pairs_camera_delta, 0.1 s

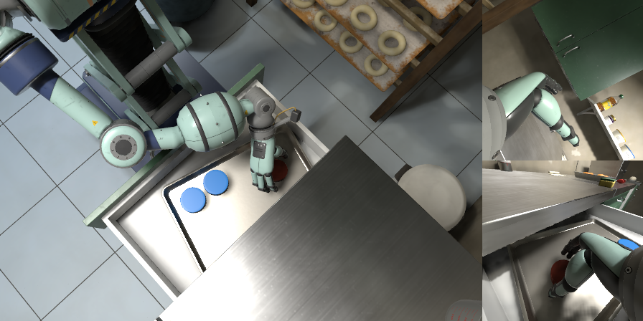R 99 30 1094, 41 33 85, -36 92 -19, 78, tips 15 0 125, 21 93 126, 4 93 125, -12 93 122. L 155 -288 659, -5 93 -37, -100 -5 1, 96, tips 15 12 123, 21 -106 124, 4 -106 125, -13 -107 122. Camera 1105, 0 -22 -98

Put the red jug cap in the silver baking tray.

R: position x=-2 y=-9 z=-30 rotation rx=-1.0 ry=+0.0 rz=-2.0 grip=+13 thumb thumb_x=+0 thumb_y=-6 thumb_z=+0 index index_x=+0 index_y=+6 index_z=+0 middle middle_x=+0 middle_y=+6 middle_z=+0 ring ring_x=-1 ring_y=+12 ring_z=-2 | L: position x=+0 y=+0 z=+0 rotation rx=-0.1 ry=+0.0 rz=+0.0
